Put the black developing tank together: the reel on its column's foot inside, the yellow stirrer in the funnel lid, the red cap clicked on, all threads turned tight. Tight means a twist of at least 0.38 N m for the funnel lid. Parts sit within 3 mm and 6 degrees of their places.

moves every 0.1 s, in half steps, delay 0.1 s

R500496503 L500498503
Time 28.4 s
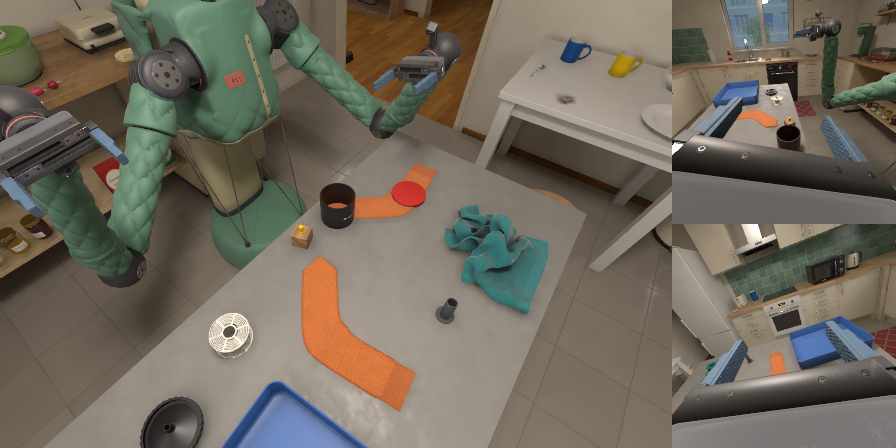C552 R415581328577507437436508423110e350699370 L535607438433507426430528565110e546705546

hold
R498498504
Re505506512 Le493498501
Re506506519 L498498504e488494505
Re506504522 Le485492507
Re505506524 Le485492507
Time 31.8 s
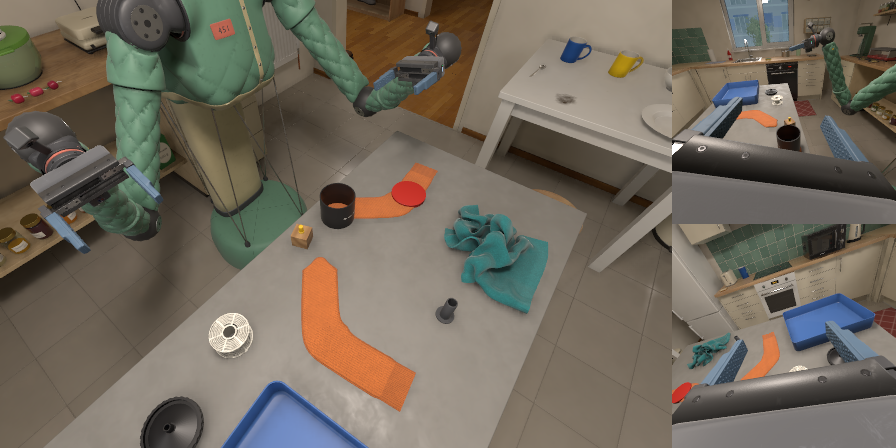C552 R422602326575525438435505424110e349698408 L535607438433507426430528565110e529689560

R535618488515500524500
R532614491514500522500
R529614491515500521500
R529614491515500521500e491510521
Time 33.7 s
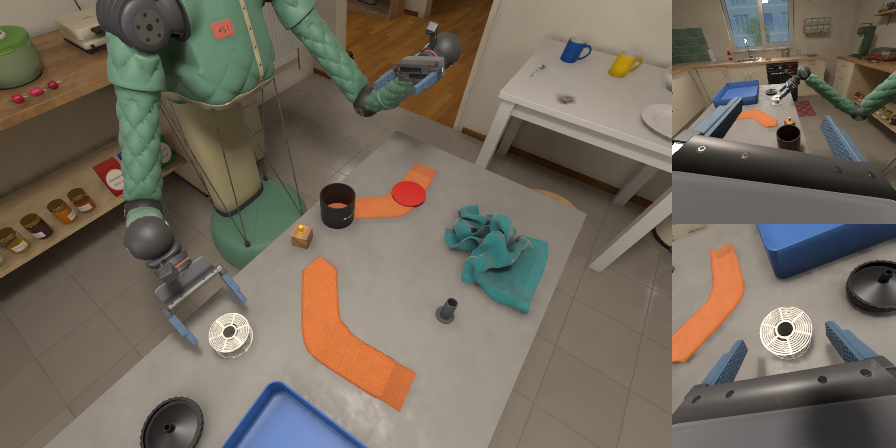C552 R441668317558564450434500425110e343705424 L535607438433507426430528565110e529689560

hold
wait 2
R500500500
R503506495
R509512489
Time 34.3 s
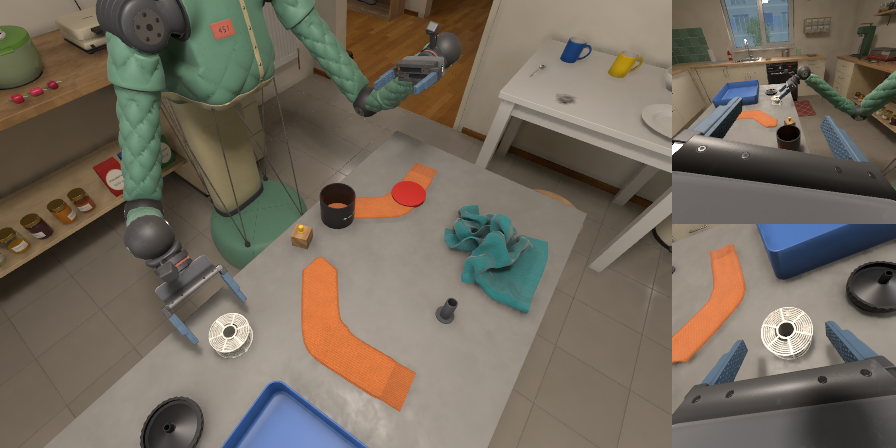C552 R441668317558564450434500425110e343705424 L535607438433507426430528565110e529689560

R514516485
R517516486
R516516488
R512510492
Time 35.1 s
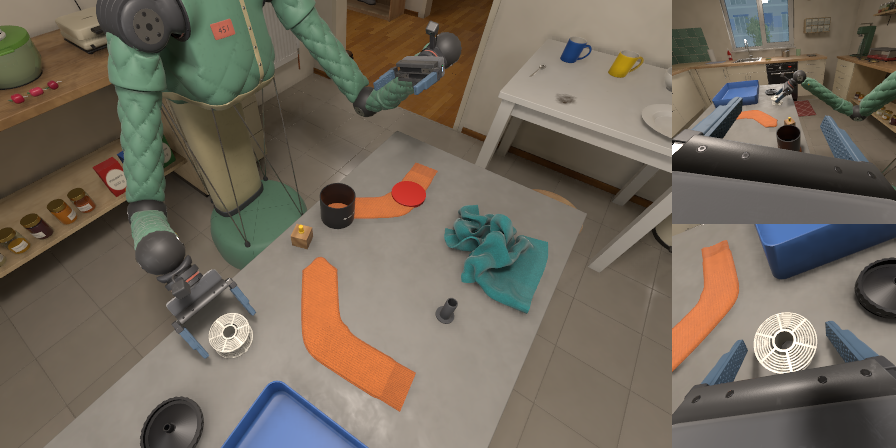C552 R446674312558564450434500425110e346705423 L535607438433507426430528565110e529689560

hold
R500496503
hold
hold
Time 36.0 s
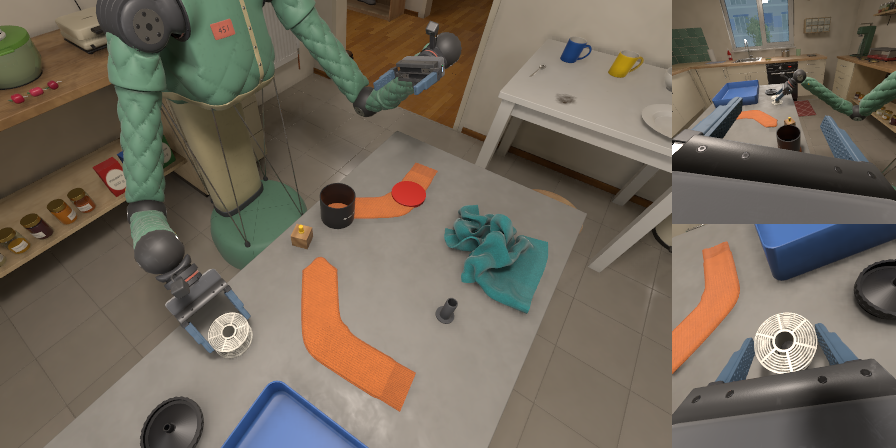C552 R446672312558564450434500425083e346705422 L535607438433507426430528565110e529689560

R524440506500492500500e527484458
R545440509498486501500e531478450
R564448510497478500500e535476443
R587460515499470498500e545474442
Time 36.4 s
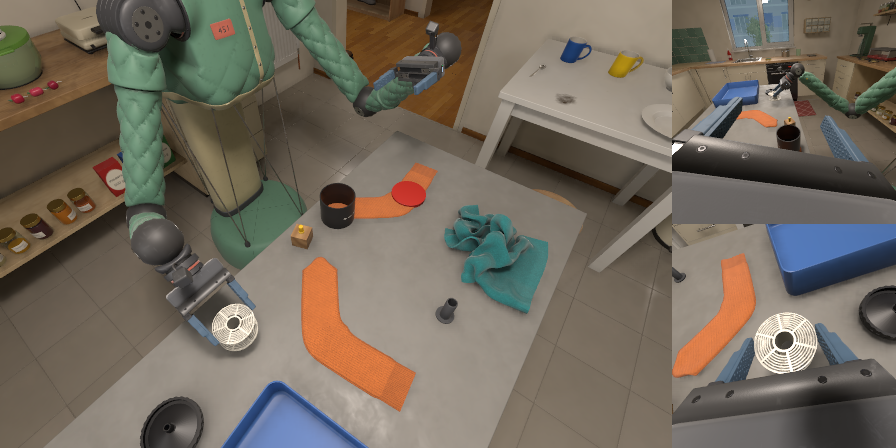C552 R452662313561565454440500420083e350702415 L535607438433507426430528565110e529689560

R602476517502464499500e554474446
R612480519500462500500e561470445
R615482520500462500500e566470448
R616484521499460498500e573470450
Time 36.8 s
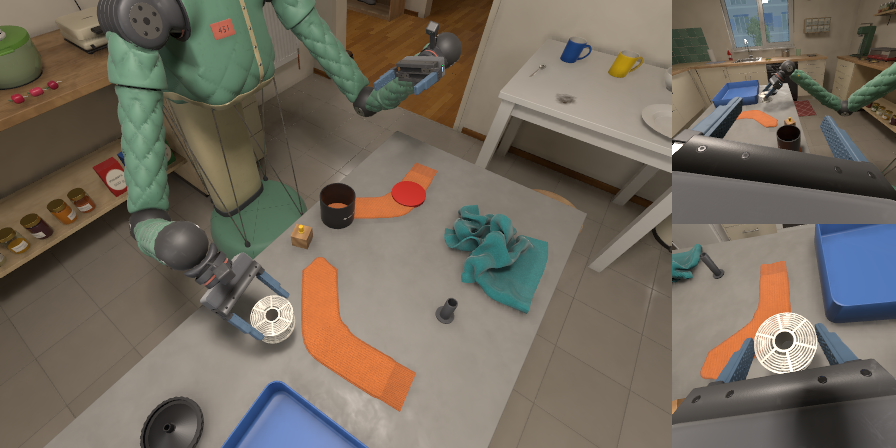C552 R473658316570565470461500408083e359696404 L535607438433507426430528565110e529689560

R616484521499460498500e580466452
R616486521500460500500e584464454
R616486521502460499500e590460457
R612486519502460499500e594458461
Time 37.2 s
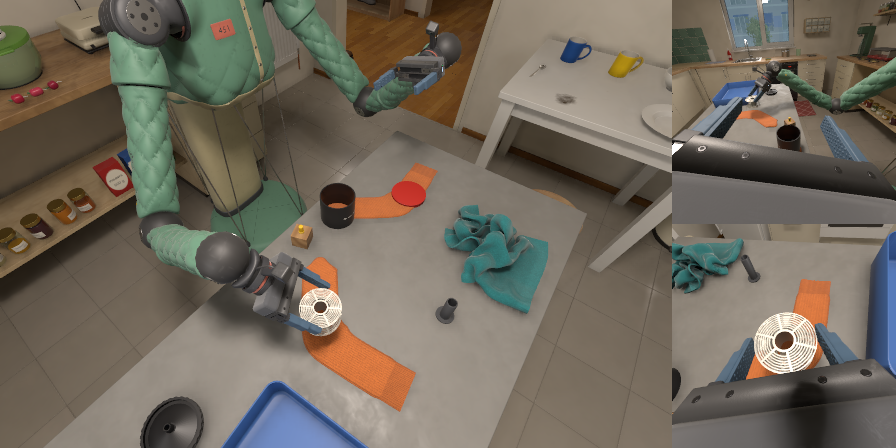C552 R497655319576565491488500401083e374690394 L535607438433507426430528565110e529689560

R615486520499460498500e600454463
R612486519499462498500e602452468
R611488518499462498500e604448471
R608486518500462500500e607442474
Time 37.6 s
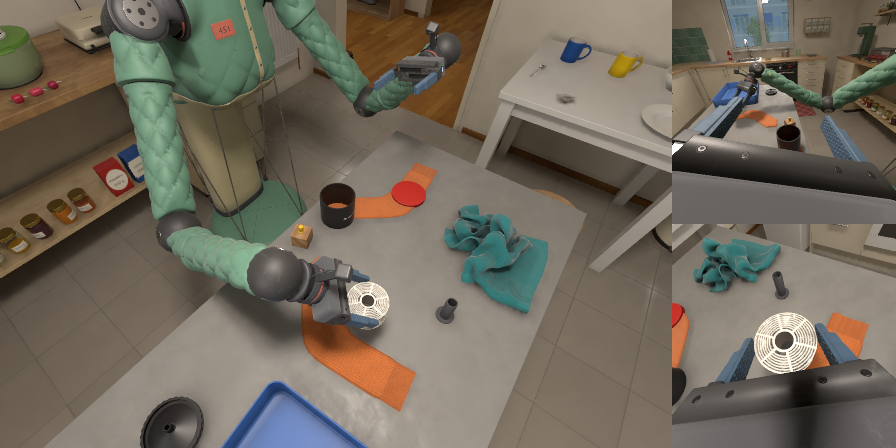C552 R521654322576564513517500401083e392681387 L535607438433507426430528565110e529689560

R597488517500466500500e601440479
R573488514500474500500e580450486
R549490511499482498500
R520494504
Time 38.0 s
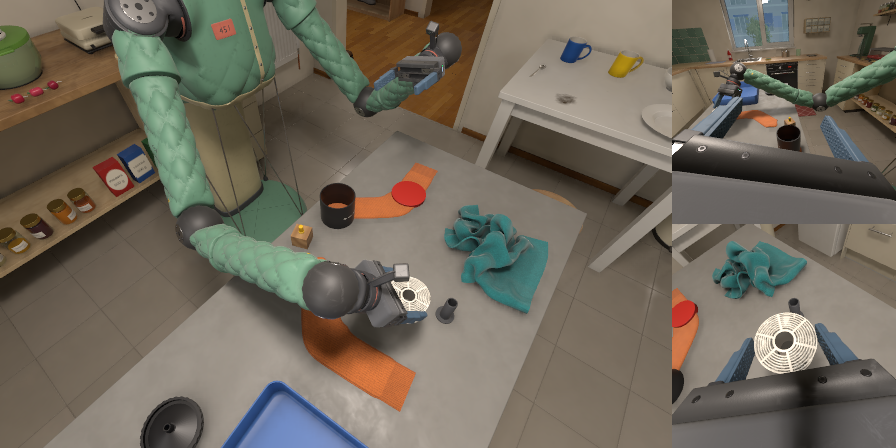C552 R539652325571564529538500408083e410670382 L535607438433507426430528565110e529688560

hold
hold
hold
R512496505
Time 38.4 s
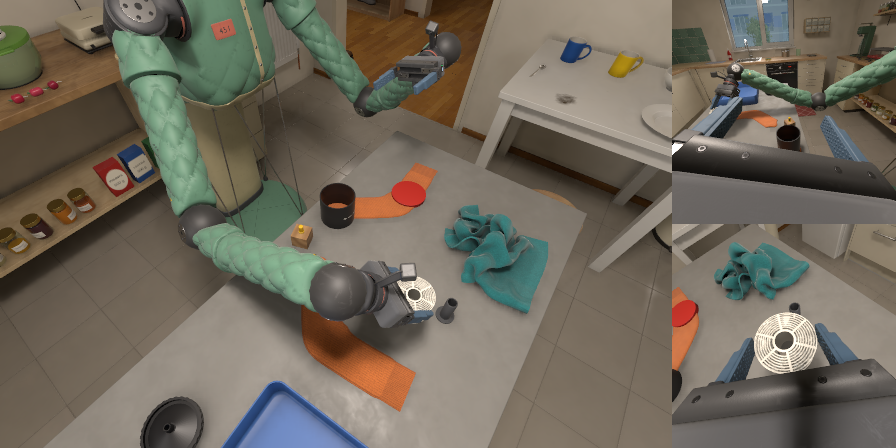C552 R540652325571564530540500408083e413669382 L534607438433507426430528565110e529689560

R528496508
R549494511
R567496513501500502500
R580494516e576462508
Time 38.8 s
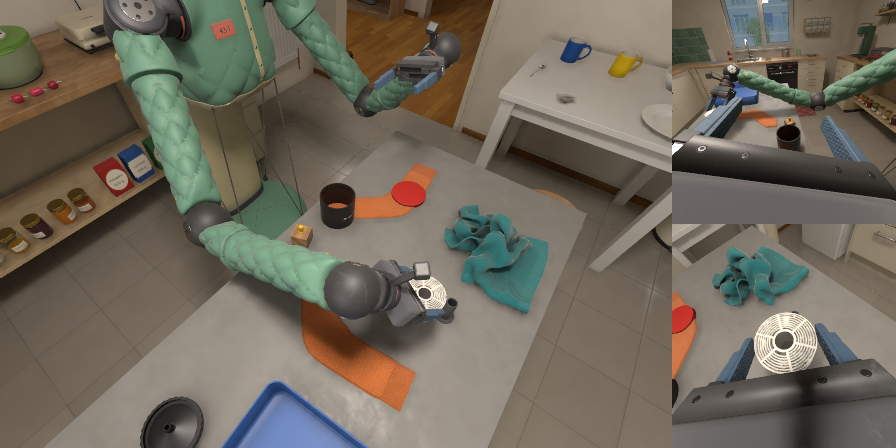C552 R548652326571564531540500408083e416667382 L535607438434507426430528565110e529689561

R581496514e579462511
R566502512e563468512
R543508510e545478509
R521516506
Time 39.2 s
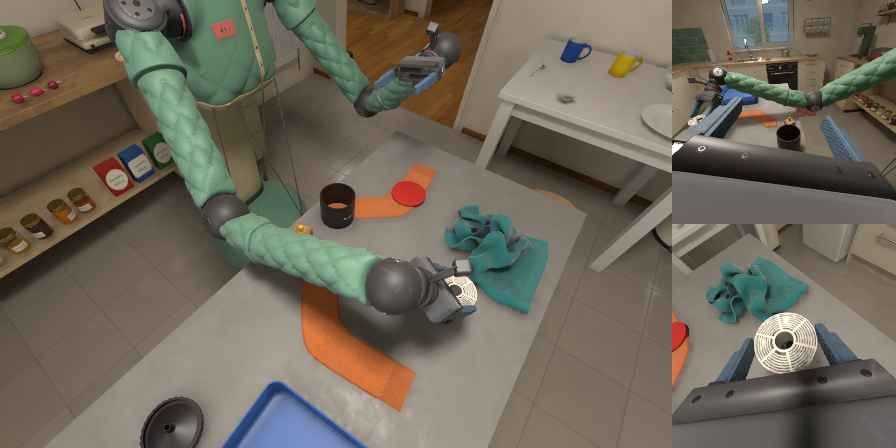C552 R563653328570564531540501408083e429661384 L535607438433507426430528565110e529689560

R505522503
R498528501
R498534501
R500544503
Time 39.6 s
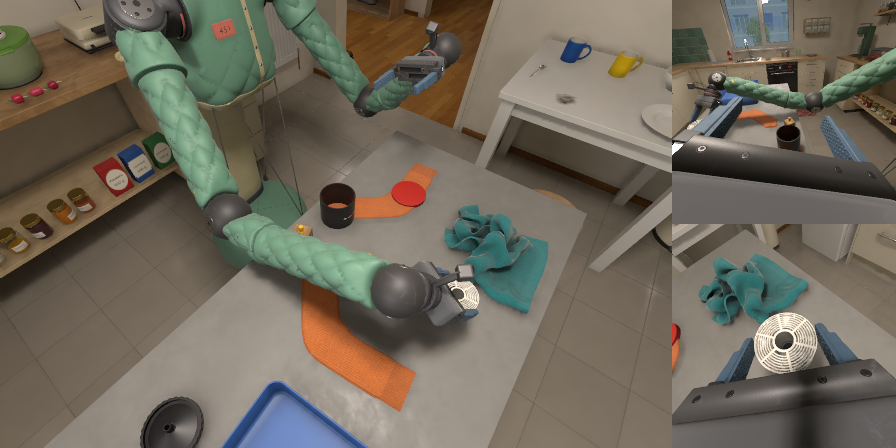C552 R564659329570564531540501408083e430662385 L535607438433507426430528565110e529689560

R500554503
R498552504e509508513
R498542501e513504512
R500530503498500501500e513500509
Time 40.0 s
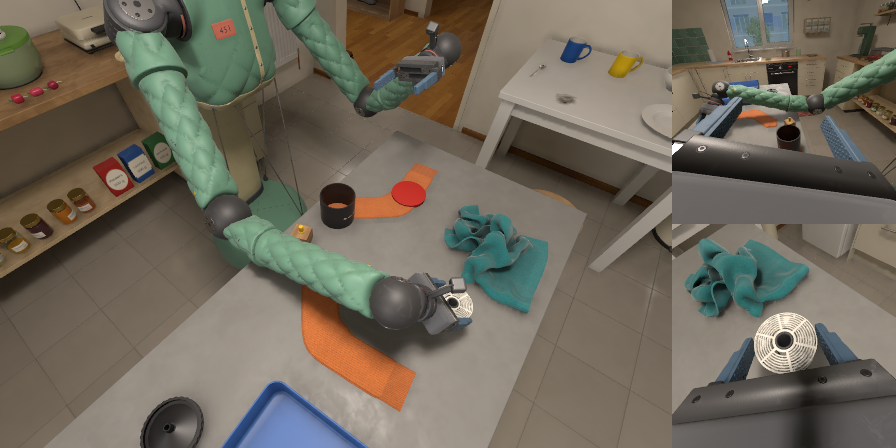C552 R565669329570564531540501408083e429665387 L535607438433507426430528565110e529689561

R498516501
hold
R497498503
hold
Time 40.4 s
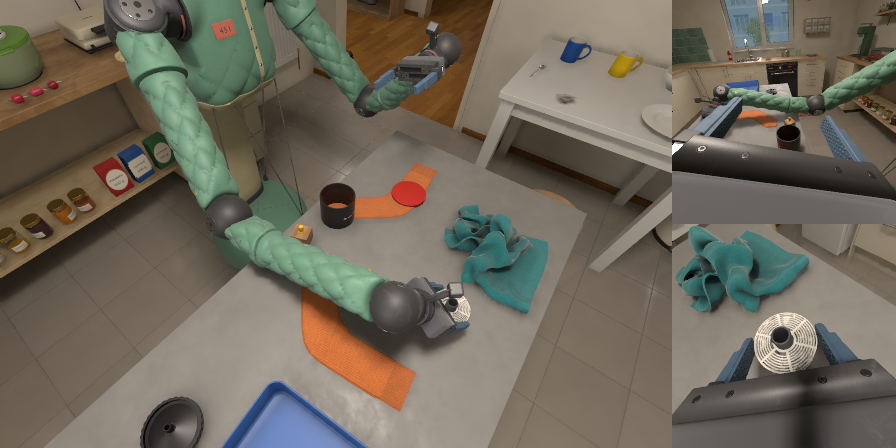C552 R565673329570565531540500408083e429666388 L535607438433507426430528565110e529689560

hold
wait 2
R498496501500500500511
hold
hold
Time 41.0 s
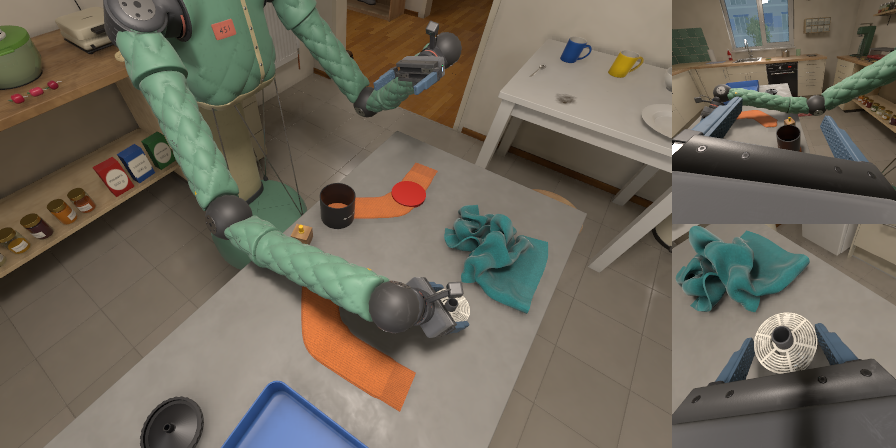C552 R565673329570565531540500408083e429666388 L535607438433507426430528565110e529689560

hold
R500492503500500503500
R500488503497498505500
R501480504493496514500
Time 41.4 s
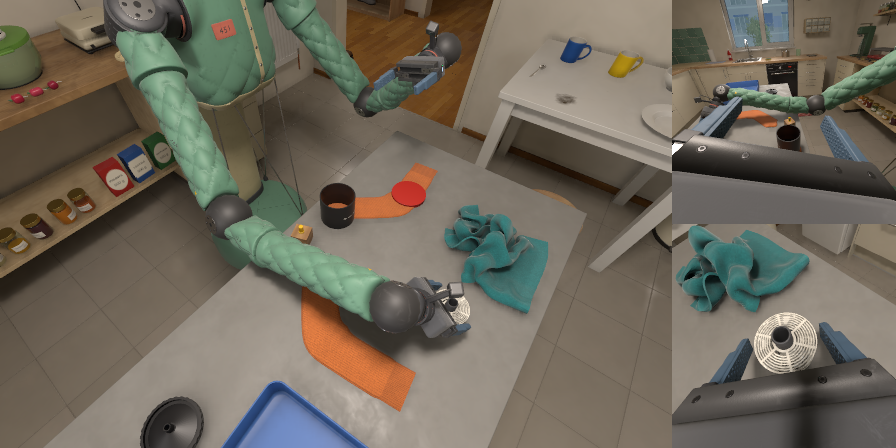C552 R565673329569565531540501408094e429666388 L535607438433507426430528565110e529689560

R501476504490494522500
R501474504488494523500
R500486503490494519500
R500494503492496512500
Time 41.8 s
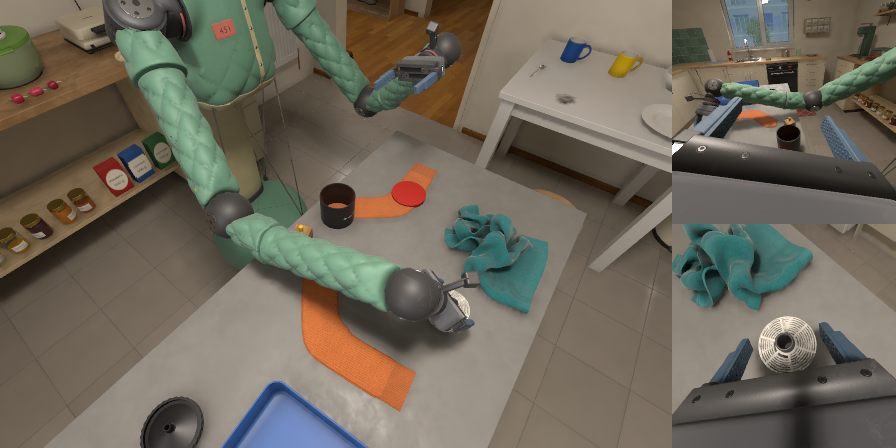C552 R565669329558576528543500410094e432660384 L535607438433507426430528565110e529689560

hold
hold
hold
R498496501500500500460
R498496501500500500460
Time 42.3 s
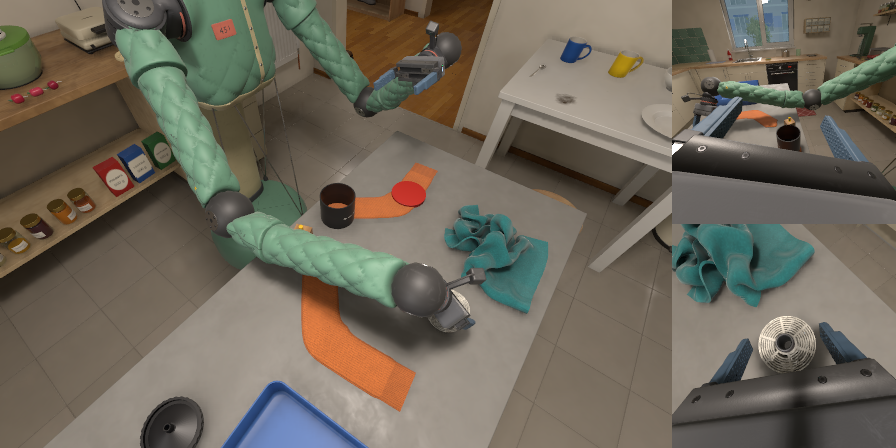C552 R565669329555579527545500410094e433657383 L535607438433507426430528565110e529689560

R498496501500500500460
R498496504500500500460
R498496504500500500460
R500496503500500500460
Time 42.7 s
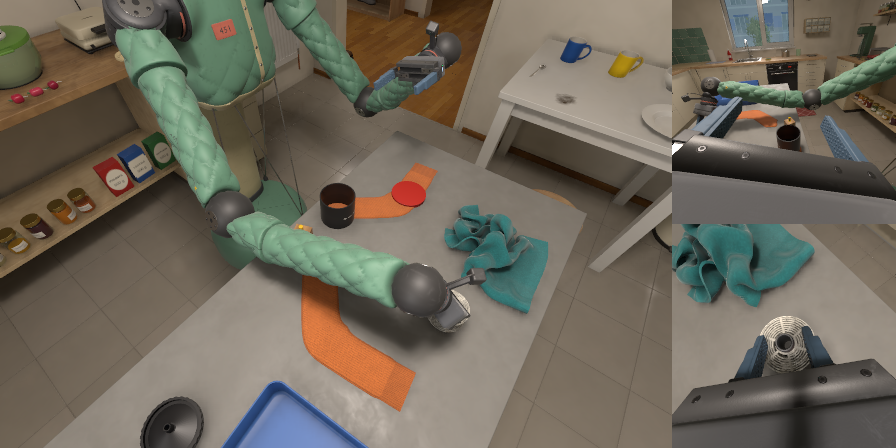C552 R565669329555579527545500410038e433657383 L535607438433507426430528565110e529689560

R498496501500500500473
hold
R497490503
R500478503
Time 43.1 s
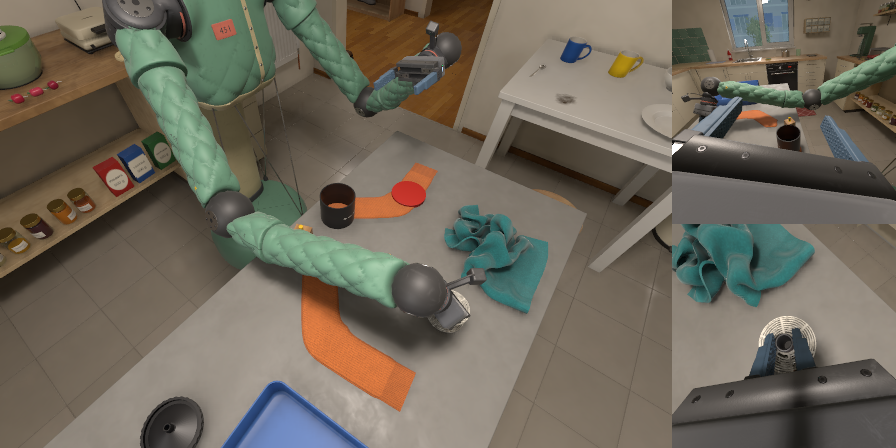C552 R565669329555579528545500410023e433657383 L535607438433507426430528565110e529689560

R497460505
R491442511500502500500e514484498
R479434521500504500500e503496500
R467436532500506500500e490510501
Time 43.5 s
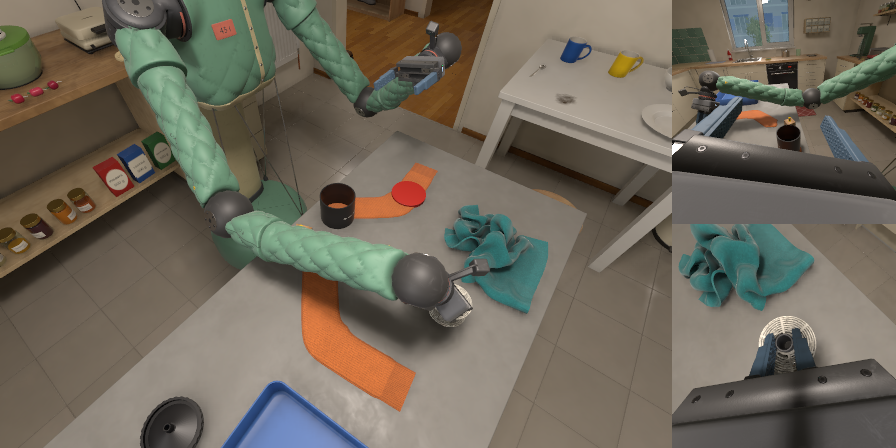C552 R564661330555579527544500410023e433656382 L535607438433507426430528565110e529689560

R450448546500508500500e470530502
R438460559502508499500e457546508
R428472570502510499500e446554515
R422478572500512500500e442556518
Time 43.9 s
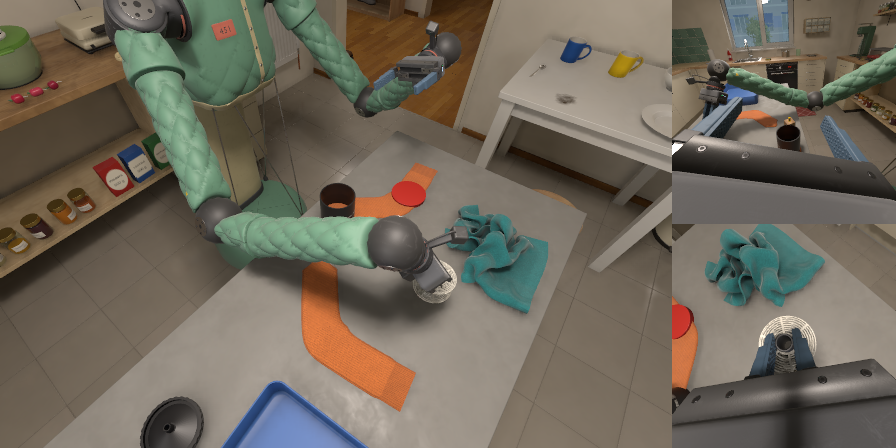C552 R553652340557579523538500408023e425663383 L535607438433507426430528565110e529689560

R418480576501512502500e442554521
R419482578501512502500e445552521
R418482579501512502500e443548523
R419484578500512500500e446544523
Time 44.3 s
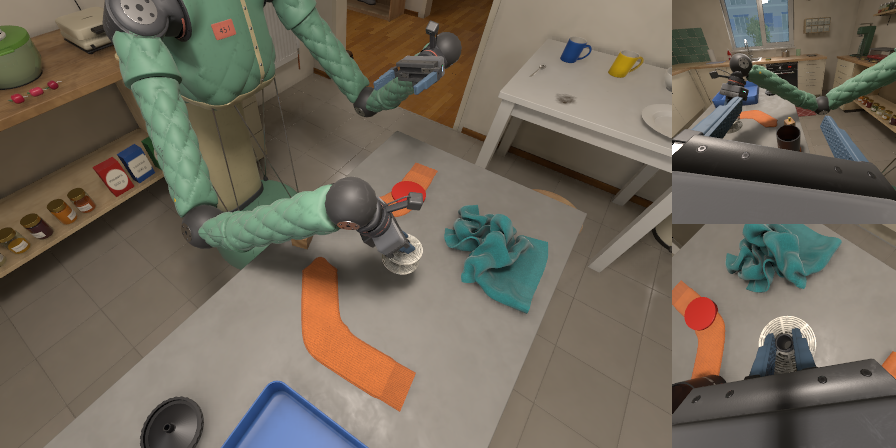C552 R537648355559579518529500404023e411675386 L535607438433507426430528565110e529689560

R418482579502512499500e446542526
R419482578502512499500e431528506
R418484579501512502500e420512490
R416486578501512502500e426514497
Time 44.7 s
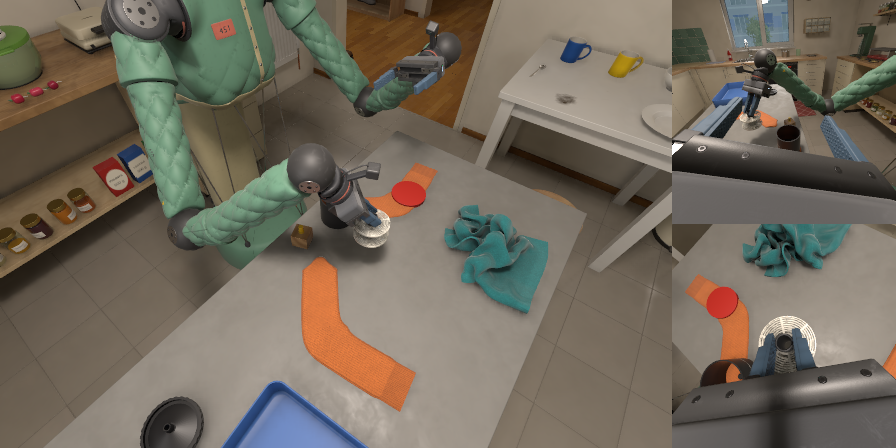C552 R520645370561579512520499402023e397683390 L535607438433507426430528565110e529689560

R419484575501512502500e428506493
R422486575501510502500e423498484
R436486561500508500500e440496489
R454492545502506499500
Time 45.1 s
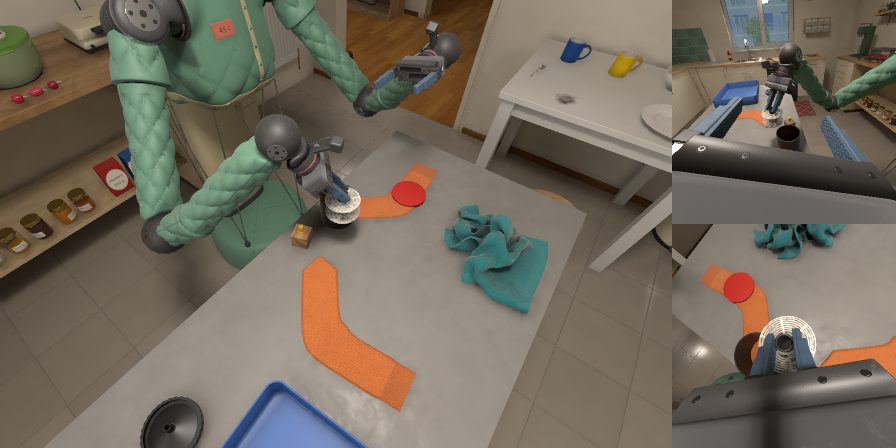C552 R504643385561579507512500401023e380684388 L535607438433507426430528565110e529689560

R475494527
R491496513501502502500
hold
hold
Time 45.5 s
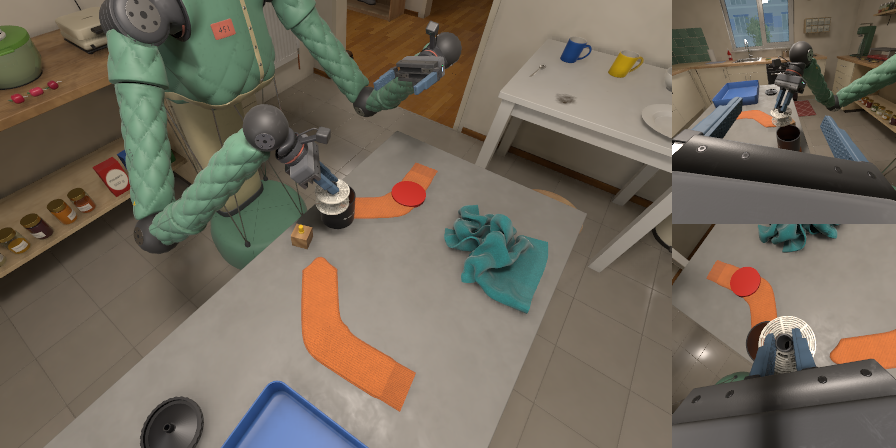C552 R500642390561579506510501400023e375685388 L535607438433507426430528565110e529689560

hold
R502496514
R505498527
R511500546499500498500
R516504558e525516520
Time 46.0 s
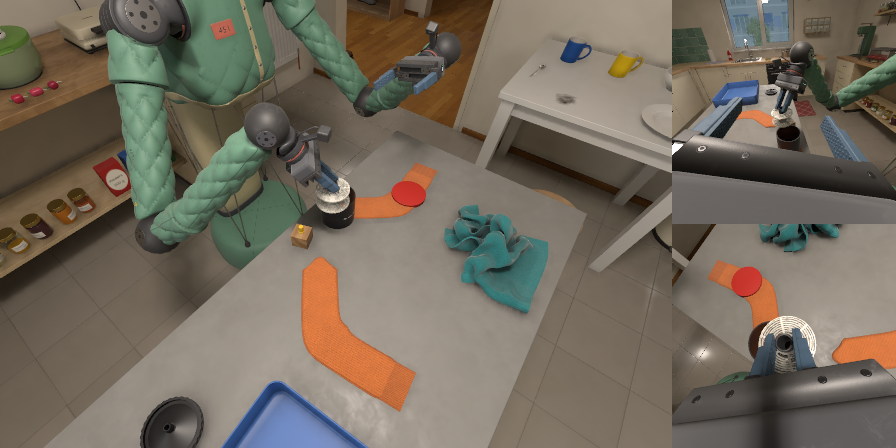C552 R500642392561579506509501400023e376685389 L535607438433507426430528565110e529689560

R513514552e520518523
R508524540e507520523
R503536519e487518522
R499546508e477518522
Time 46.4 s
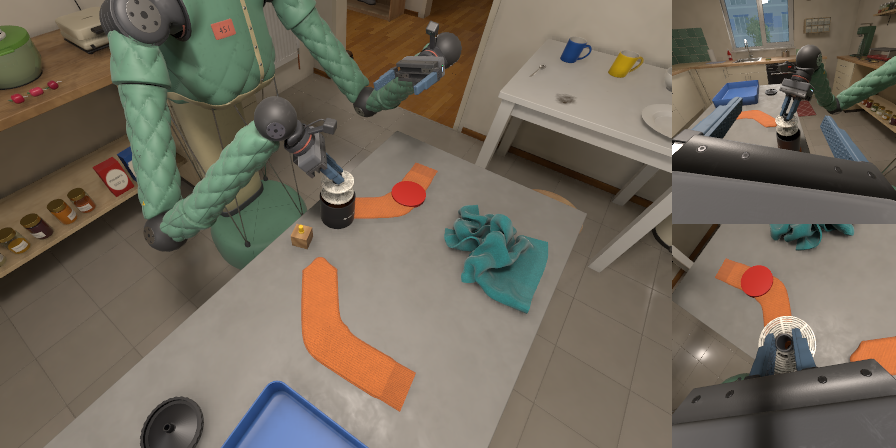C552 R503645401561579506509500400023e378688393 L535607438433507426430528565110e529689560

R498558501e467520523
R498564501e464522526
R500560503e468518525
R500554503e473516524
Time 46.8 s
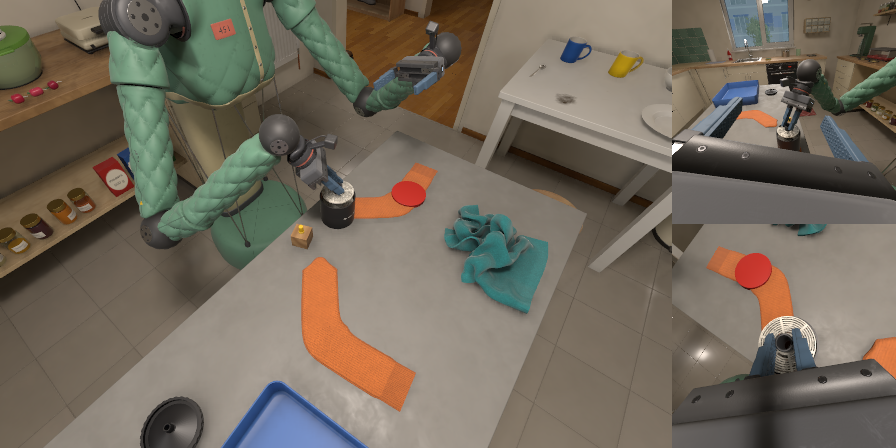C552 R503657402561579506510500400023e372693398 L535607438433507426430528565110e529689560

R498542501e480512517
R498530501e488510513
R498518501
R500510503
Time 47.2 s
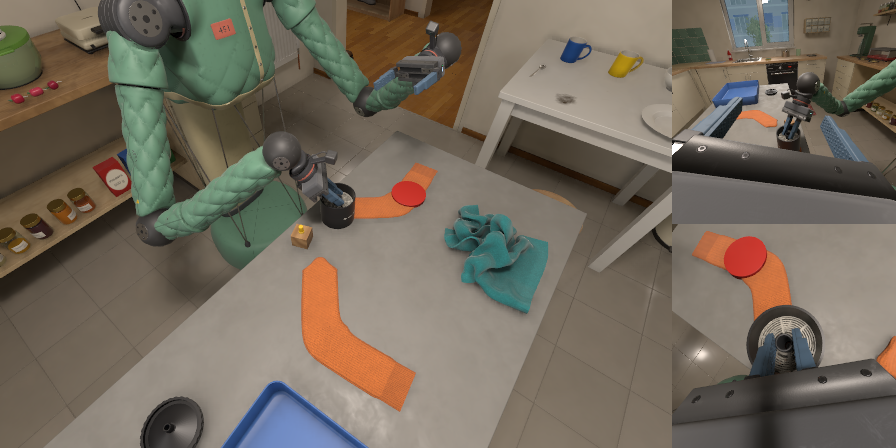C552 R503667402561579506510500400023e366695401 L535607438433507426430528565110e529689560

hold
hold
R500500503500500500510
hold
hold
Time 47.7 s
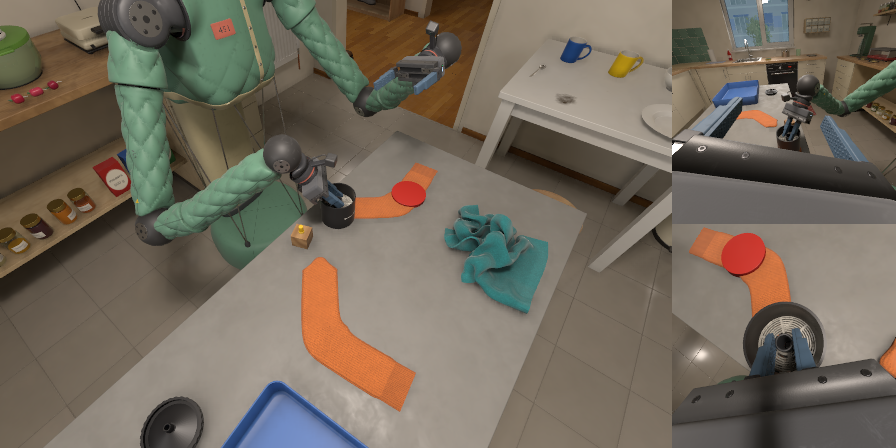C552 R503668402562579506510500400023e365696402 L535607438433507426430528565110e529689560

hold
R498494501
R497484503 L497498500504500502500
R497472503 L496502495510502505500
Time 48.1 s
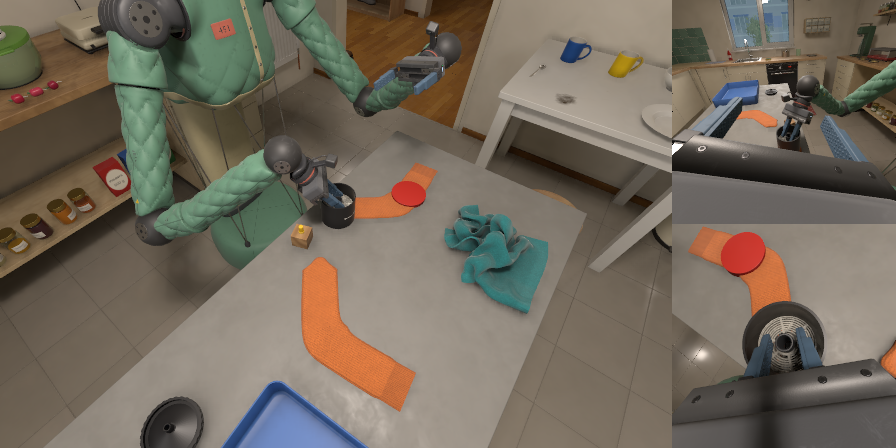C552 R503669402561579506510500400033e365696402 L535607438433507426430528565110e529689560

R498452501 L498506489520502511500
R497436497 L497508481529504515500
R485436479499506498500e522484476 L496508480533504517500
R469450458499512498500e496486483 L494510478537504518500
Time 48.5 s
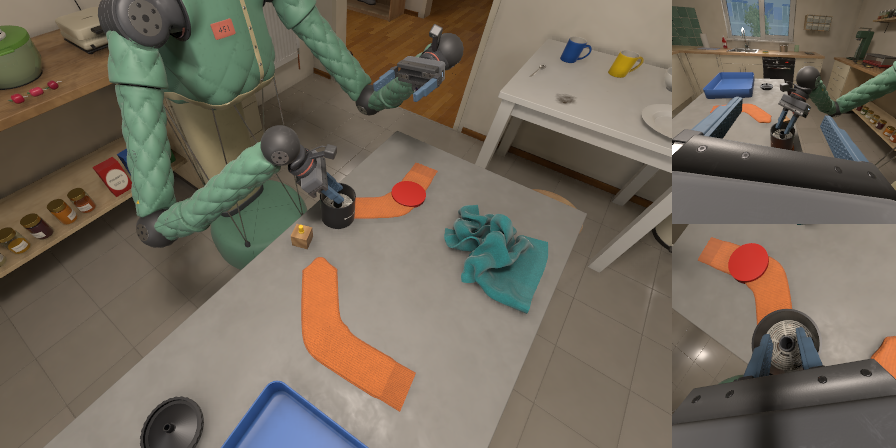C552 R503660402562579506510500400033e369693398 L534609435432512428430515569110e532686560

R450472433497518497500e461490489 L494510478537504518500
R435486413497522497500e437490494 L493510477537504518500
R428496404499526496500e425494499 L493512477535504520500
R426496402498526494500e428492502 L494510478537504518500
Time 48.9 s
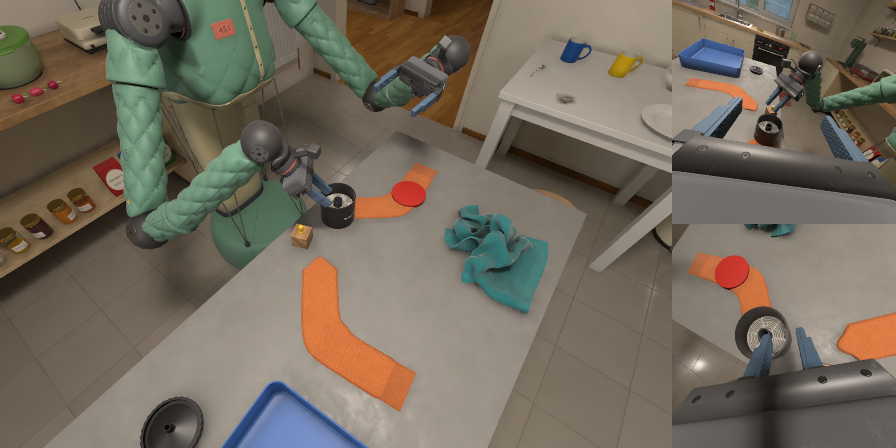C552 R494654389563578498498499400033e362691396 L533611430427521435432487572110e538680557

R428498401496526495500e430494505 L494510478536504517500
R428498401496526495500e437492507 L496510480536504517500
R430496404497526497500e444492509 L496508480534502518500
R426498402497526497500e448494510 L496510480537504518500
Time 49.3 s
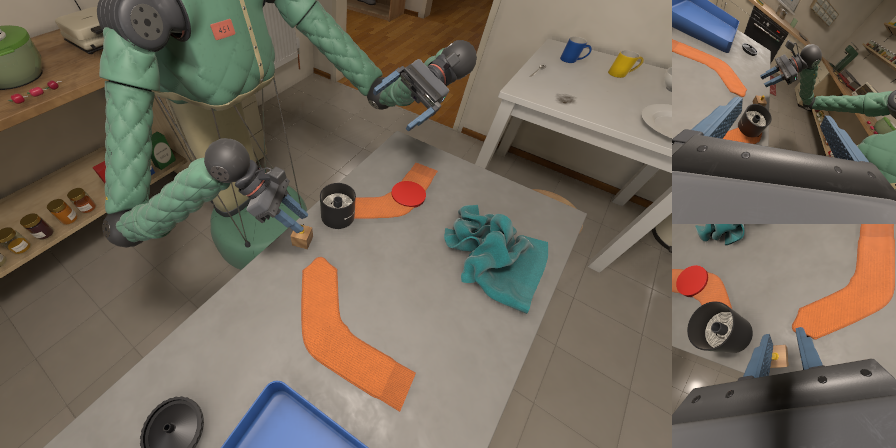C552 R479654368564575485480498402033e346689397 L532614425422527443437461567110e542674552

R429498403496526495500e455496512 L496508480535504520500
R431502401496526495500e461498513 L494510478535504520500
R434502399496526495500e468496509 L496506480534504518500
R434504399497526497500e474496509 L496508483533504517500
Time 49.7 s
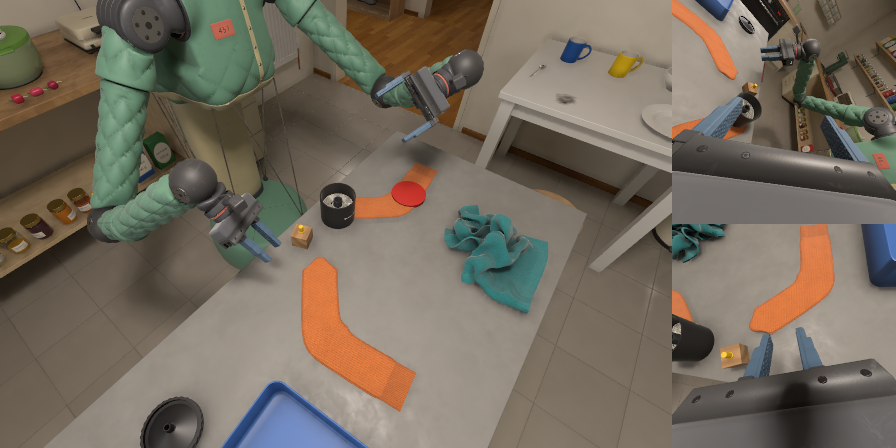C552 R464654348563573473463497407033e335688400 L531616420417529452446436555110e545670547

R435506397497524497500e481498506 L497504487526502512500
R437508396497524497500 L496502493517502507500
R437508396496524495500 L499498498508500503500
R439508399496524495500 L500496503501500502500
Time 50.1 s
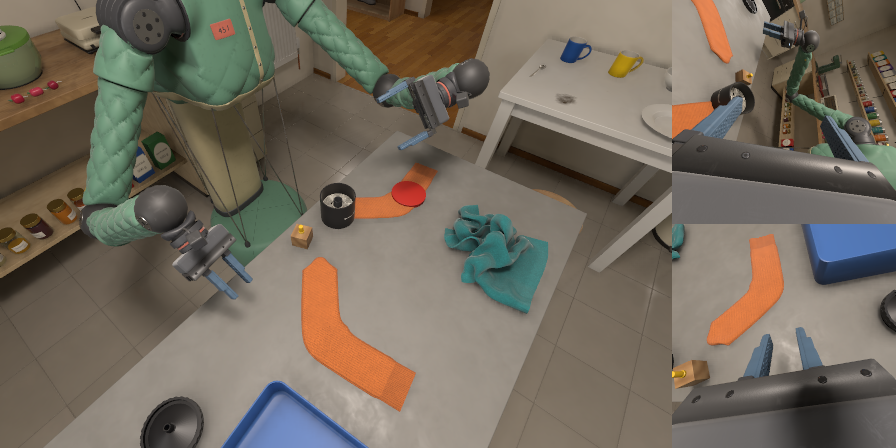C552 R451656326559571461447498415033e329687402 L531618417413530460453423543110e546666542

R438510398497524497500e504500499
R438510395499524496500
R439510396499524496500
R441510398497524497500
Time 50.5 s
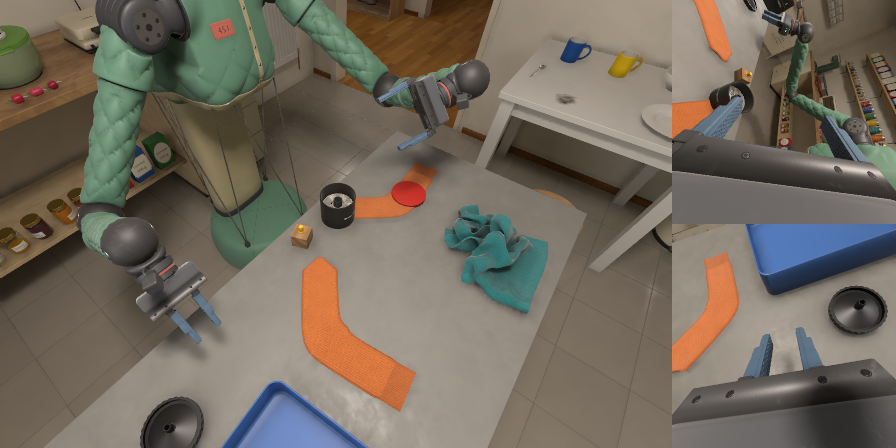C552 R438659304554569451434499425033e328687402 L531618417413529460454422542110e546666542

R443512401496524495500e517496486
R450518406496522495500e522498486
R463526418497518497500e525500486
R479528436497512500500e525498486
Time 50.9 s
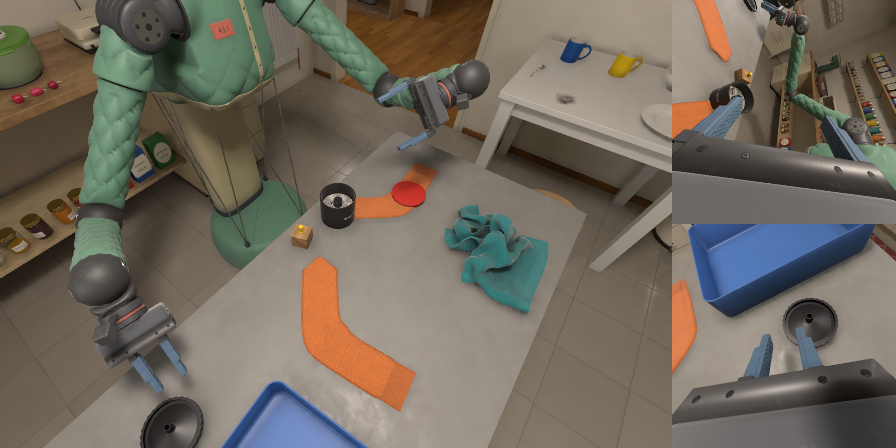C552 R427663283548566442423500436033e329686400 L531618416413529460454422542110e546666542

R490526458497508500500
R496518477
R501506492
hold
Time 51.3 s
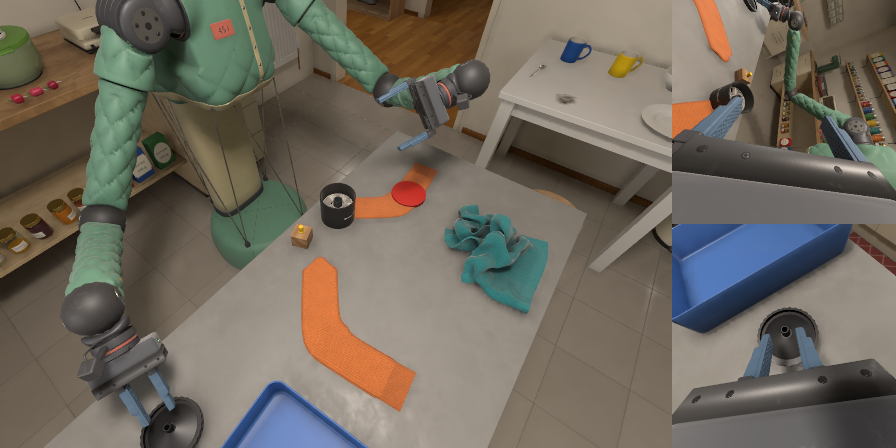C552 R424669273544565439419500441033e331686399 L531618416413529460454422542110e546666543

hold
R500496503
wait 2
L498496504
L498494504
hold
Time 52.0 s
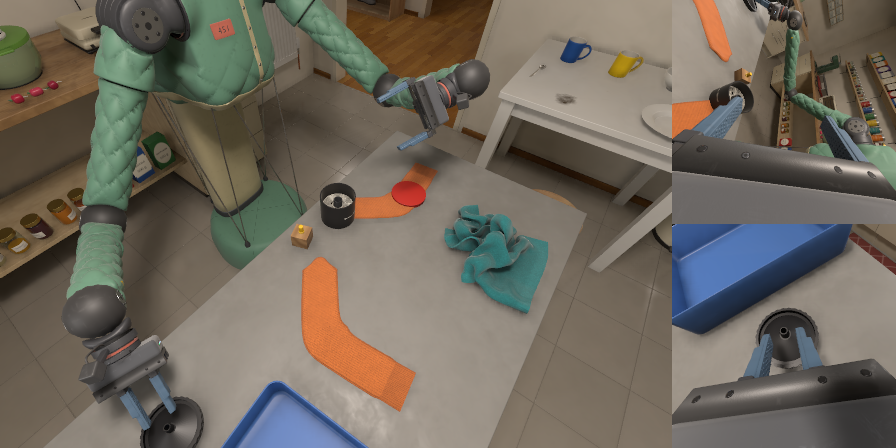C552 R424669273544565438419499441033e332686399 L531618417413529460454422542110e546666543

hold
hold
R502500499
R506504495
R511510488
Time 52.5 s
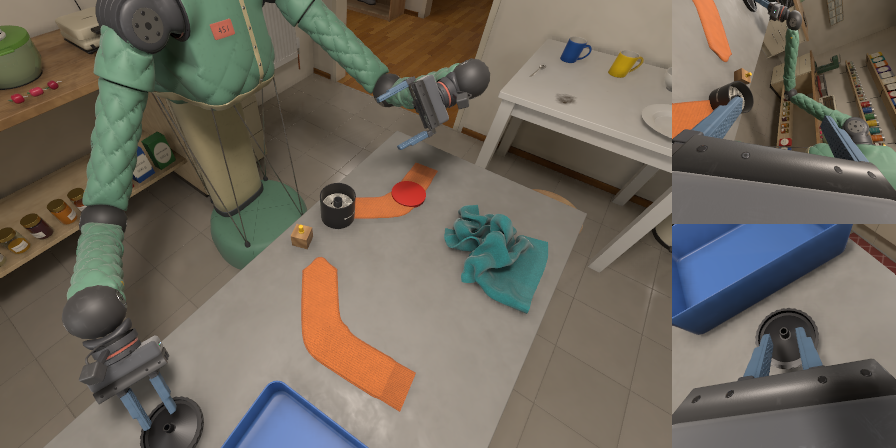C552 R424670272544565439419499441033e332686399 L531618417413529460454422542110e546666543

R514516483
R513516484
R509510492
R503500497
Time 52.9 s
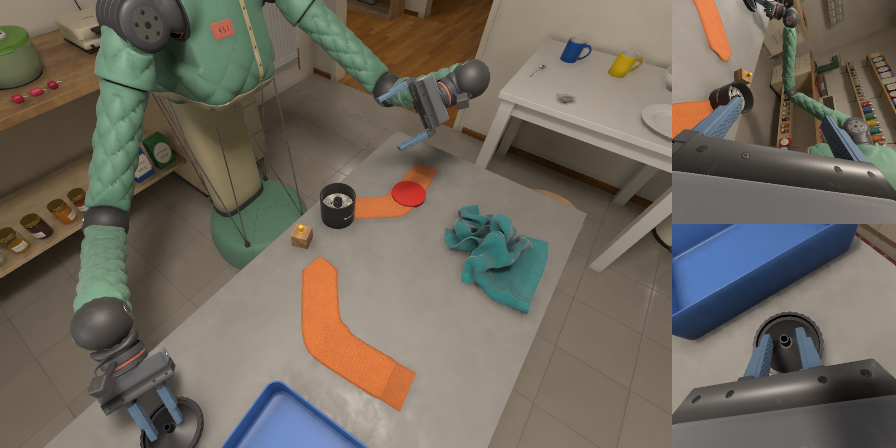C552 R427673269544565439419499441033e334686397 L531618416413529460454422542110e546666543

L500496506
hold
R500496503500500500467
hold
